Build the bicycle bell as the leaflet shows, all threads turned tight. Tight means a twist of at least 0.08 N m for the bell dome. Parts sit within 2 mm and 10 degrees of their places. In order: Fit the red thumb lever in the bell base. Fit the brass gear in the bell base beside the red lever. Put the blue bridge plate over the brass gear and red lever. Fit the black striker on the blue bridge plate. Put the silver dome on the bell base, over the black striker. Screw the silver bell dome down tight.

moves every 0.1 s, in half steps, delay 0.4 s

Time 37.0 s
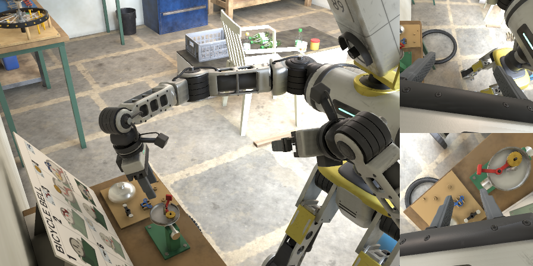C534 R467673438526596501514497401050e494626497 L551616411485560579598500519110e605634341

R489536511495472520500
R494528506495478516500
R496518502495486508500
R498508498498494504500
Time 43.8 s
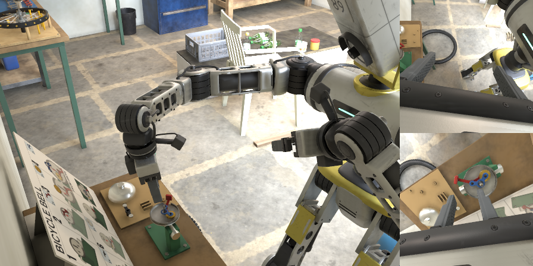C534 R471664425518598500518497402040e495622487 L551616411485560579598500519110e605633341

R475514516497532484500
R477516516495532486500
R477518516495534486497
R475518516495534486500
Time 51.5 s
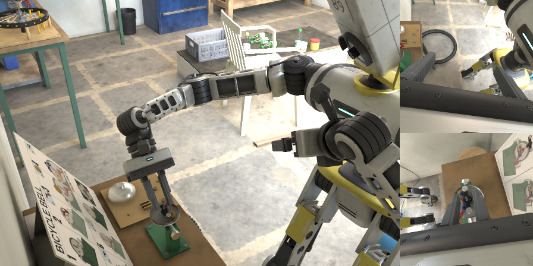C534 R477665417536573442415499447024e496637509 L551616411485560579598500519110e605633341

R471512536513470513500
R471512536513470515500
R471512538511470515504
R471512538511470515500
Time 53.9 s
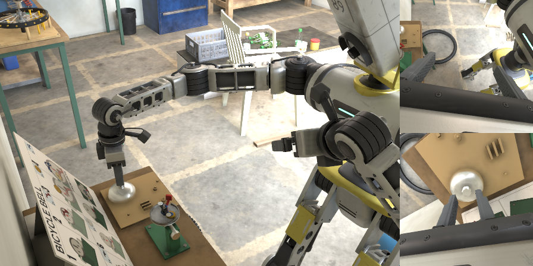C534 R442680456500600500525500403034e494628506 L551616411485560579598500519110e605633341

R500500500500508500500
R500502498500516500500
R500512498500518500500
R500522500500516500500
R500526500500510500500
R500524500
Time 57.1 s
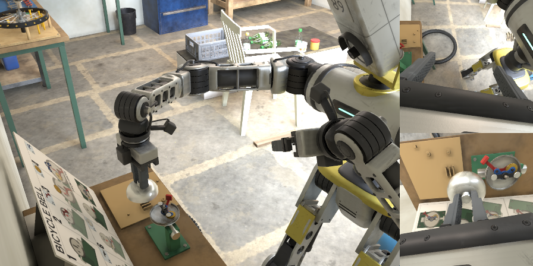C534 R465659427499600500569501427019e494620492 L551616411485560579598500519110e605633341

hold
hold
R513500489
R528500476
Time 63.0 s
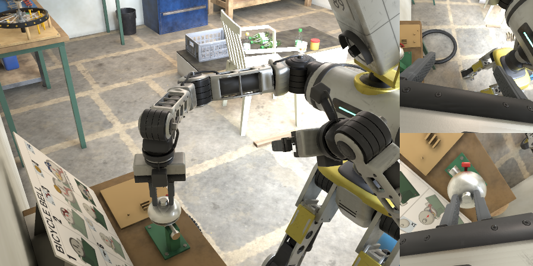C534 R477664417500600500600500505027e495625485 L551616411485560579598500519110e605633341

R500500500500398500500
R500500500500398500500
R500500500500398500500
R500500500500396500500
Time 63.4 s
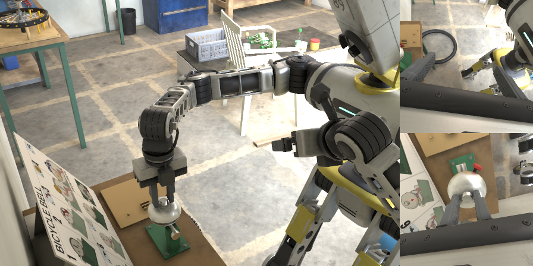C534 R477664417500600500578500563027e495624485 L551616411485560579598500519110e605633341

R500500500500396500500
R500500500500398502500
R500500500500398502500
R500500500500396500500
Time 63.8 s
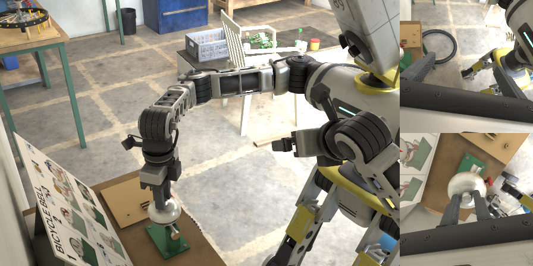C534 R477664416500600500501500600027e495623485 L551616411485560579598500519110e605633341

R500500500500396500500
R500500500500398500500
R500500500500398500500
R500500500500398500500
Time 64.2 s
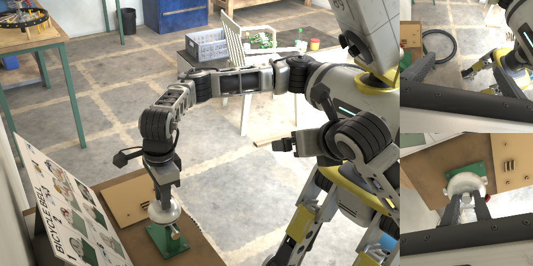C534 R477664417500600500438500578027e495622485 L551616411485560579598500519110e605633341

R500500500500398500500
R500500500500396500500
R500500500500396500500
R500500502500398500500
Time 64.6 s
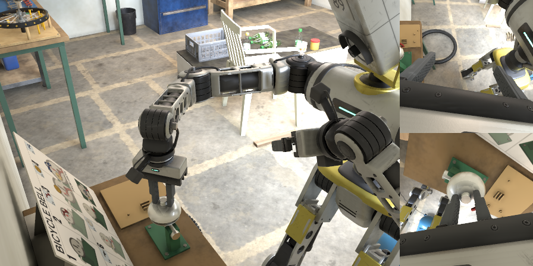C534 R477664416500600500401500511027e495622485 L551616411485560579598500519110e605633341

R500500502500398500500
R500500500500396500500
R500500498500396500500
R500500498500404500500
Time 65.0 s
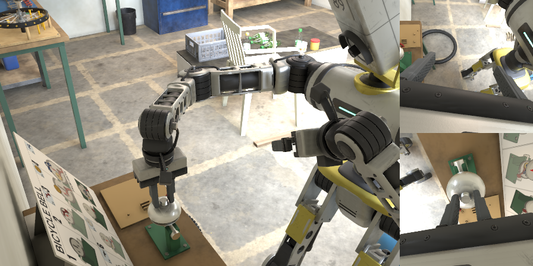C534 R477664417500600500422500438027e495621486 L551616411485560579598500519110e605633341

R500500500500442500500
R500500500500480500500
hold
hold
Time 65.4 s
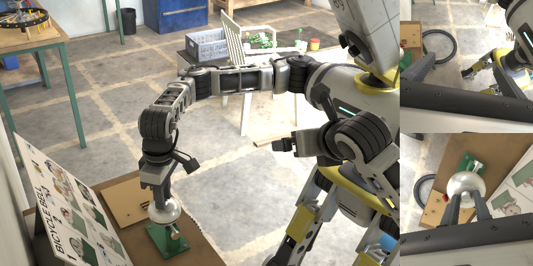C534 R477664417500600500497500400027e495620486 L551616411485560579598500519110e605633341

R500500500500502500488
hold
hold
hold
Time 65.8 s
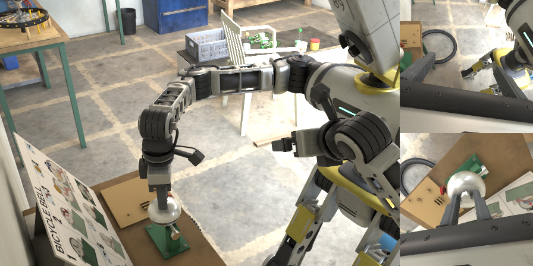C534 R477664417500600500506500400027e495620486 L551616411485560579598500519110e605633341

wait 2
R500500500500542500500
R500500500500586500500
R500500500500602500500
R500500500500602500500
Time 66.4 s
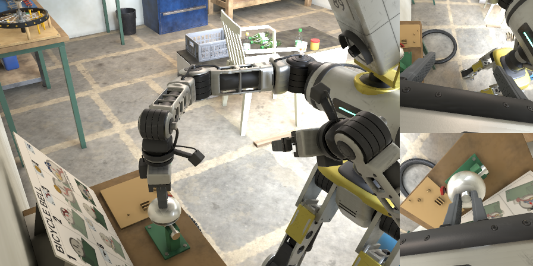C534 R477664417500600500505500400019e495620486 L551616411485560579598500519110e605633341

R500500500500602500500
R500500498500604500500
R500500498500604500500
R500500498500602500500
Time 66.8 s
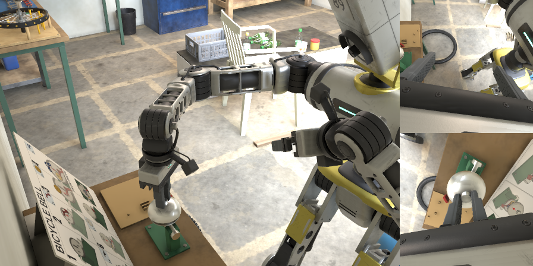C534 R477664417500600500439500421019e495621486 L551616411485560579598500519110e605633341

R500500498500602500500
R498500498500602500500
R498500498500602500500
R498500498498604500500
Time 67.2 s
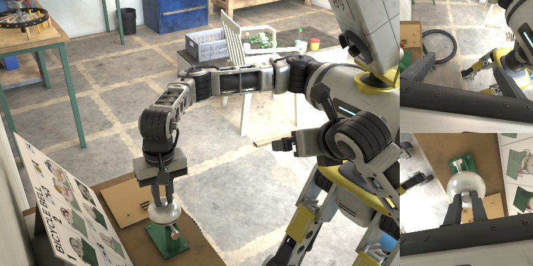C534 R477664417500600500401500488019e495622486 L551616411485560579598500519110e605633341

R498500498498604500500
R498500498500604500500
R498500498500602500500
R498500500500602502500
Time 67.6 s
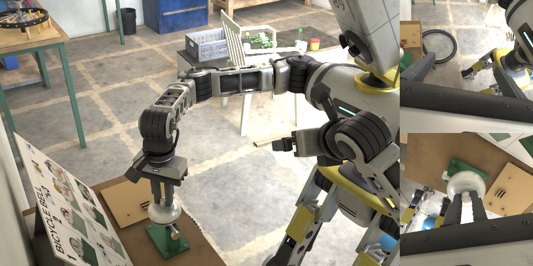C534 R478664417500600500421500561019e495622485 L551616411485560579598500519110e605633341

R496500500500604502500
R496500500500604500500
R496500500500602500500
R498500500500602500500
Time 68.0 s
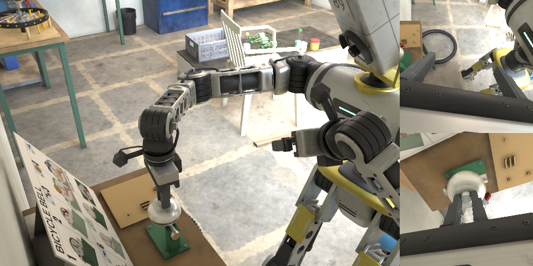C534 R478664417500600500478500597019e495623485 L551616411485560579598500519110e605633341

R498500500500604500500
R498500500500604500500
R498500502500602500500
R498500502500596500500
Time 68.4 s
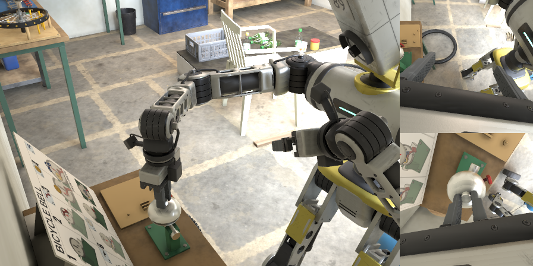C534 R478664416500600500561500579019e495624485 L551616411485560579598500519110e605633341

R498500502500560500500
R498500502500520500500
hold
hold
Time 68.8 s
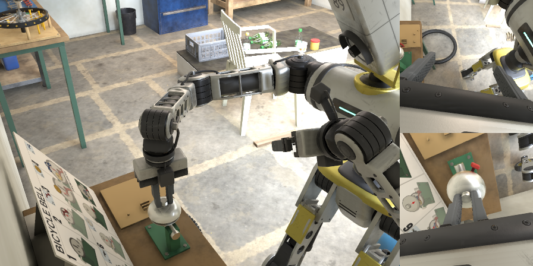C534 R477664416500600499597500523019e495625485 L551616411485560579598500519110e605633341

R498500502500500500510
R498500502500500500508
hold
hold
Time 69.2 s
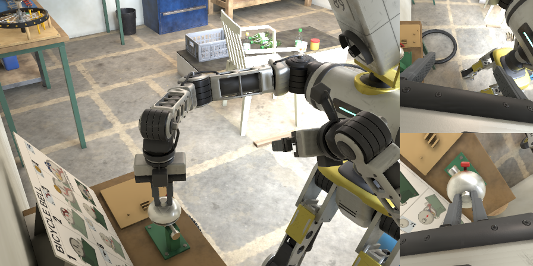C534 R477664416500600499600500505019e495625485 L551616411485560579598500519110e605633341

hold
hold
R500500500500456500500
R500500500500412500500
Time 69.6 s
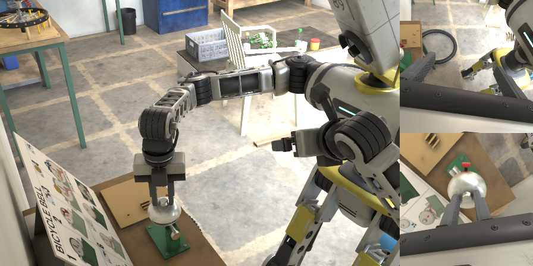C534 R477664417500600499600500505027e495625485 L551616411485560579598500519110e605633341

R500500500500398500500
R502500500500398500500
R500500500500398502500
R500500500500396502500
R500500500502396500500
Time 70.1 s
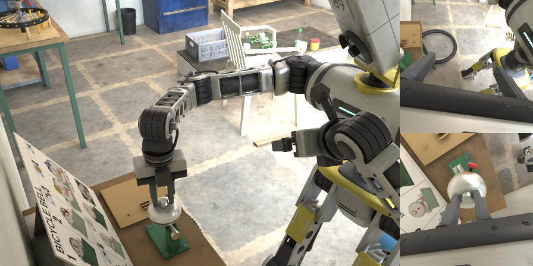C534 R477664417500600499584500554027e495624485 L551616411485560579598500519110e605633341

R500500500500398500500
R500500500500398500500
R500500500500398500500
R500500498500396500500
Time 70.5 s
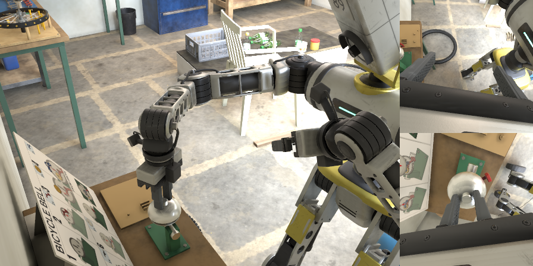C534 R477664417500600500530500595027e495623485 L551616411485560579598500519110e605633341

R500500500500396502500
R500500500500398502500
R500500500500398500500
R500500500500398500500
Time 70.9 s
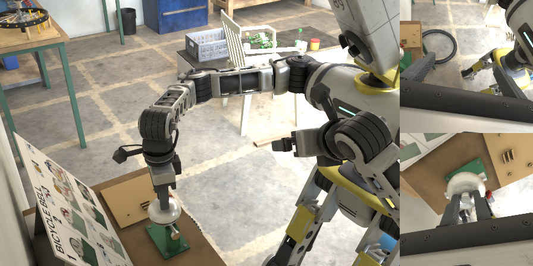C534 R477664417500600500446500584027e495623485 L551616411485560579598500519110e605633341

R500500500500396500500
R500498500500396500500
R500498500500398500500
R500500500500398500500
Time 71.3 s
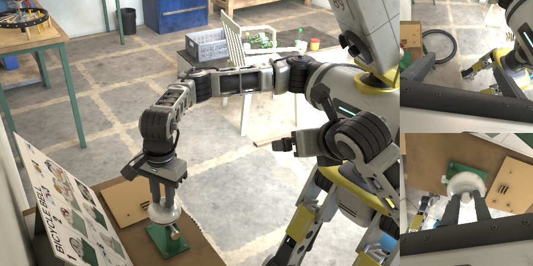C534 R477664417500600500402500521027e495622486 L551616411485560579598500519110e605633341

R500502500500398500500
R500500500500398500500
R500500500500396500500
R500500500500396500500
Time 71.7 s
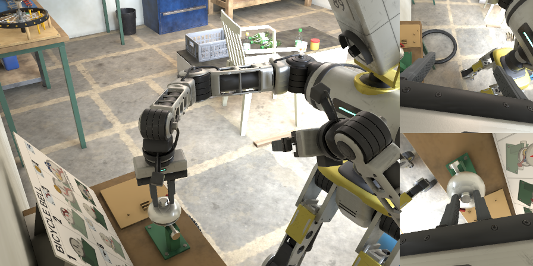C534 R477664417500600500411500454027e495621486 L551616411485560579598500519110e605633341

R498500500500404500500
R498500500500442500500
R500500500500480500500
hold
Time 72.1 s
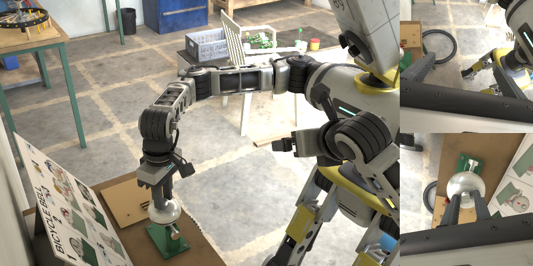C534 R477664417500600500470500405027e495621486 L551616411485560579598500519110e605633341

hold
R500500500500500500488
hold
hold
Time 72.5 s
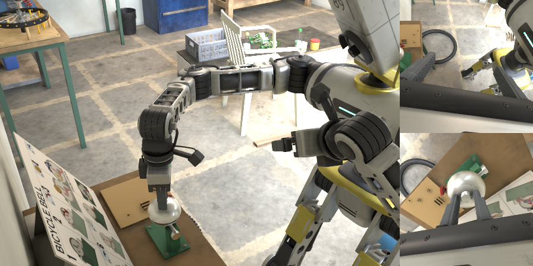C534 R477664417500600500506500400027e495621486 L551616411485560579598500519110e605633341

hold
hold
hold
R500500500500544500500
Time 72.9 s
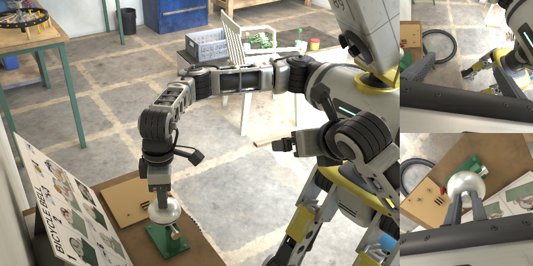C534 R477664417500600500506500400019e495621486 L551616411485560579598500519110e605633341

R500500500500588500500
R500500500500602500500
R500500500500602500500
R500500498500602500500
R500500498500604500500
R500500498500604500500
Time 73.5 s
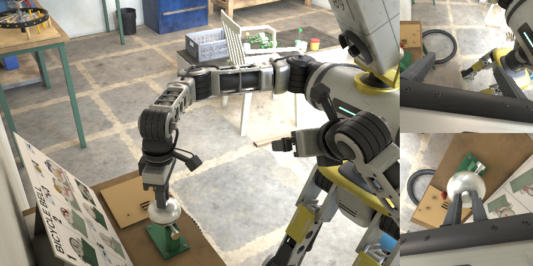C534 R477664417500600500455500411019e495621486 L551616411485560579598500519110e605633341

R500500498500602500500
R500500498500602500500
R498500498500602500500
R498500498498602500500
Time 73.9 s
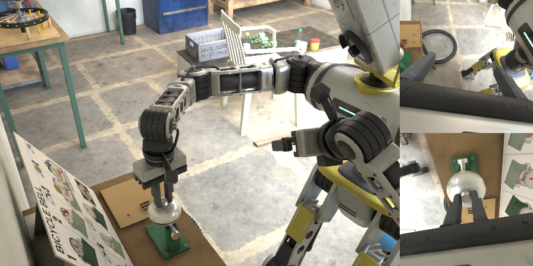C534 R477664417500600500408500460019e495621486 L551616411485560579598500519110e605633341

R498500498498604500500
R498500498500604500500
R498500498500602500500
R498500498500602500500
